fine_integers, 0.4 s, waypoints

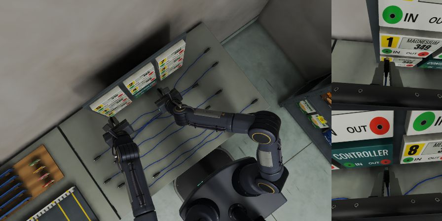R 651 -44 84, 71 0 -71, 0 -100 0, 11. L 651 200 183, 71 -1 -71, -1 -100 1, 11. Base. Camera 435 59 1260, 11 -6 -99, -60 -80 -2
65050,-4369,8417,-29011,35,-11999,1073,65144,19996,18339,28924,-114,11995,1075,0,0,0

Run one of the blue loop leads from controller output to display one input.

66599,-4301,7527,-29011,38,-12000,0,66656,19980,17597,28926,-113,11993,0,0,7,2
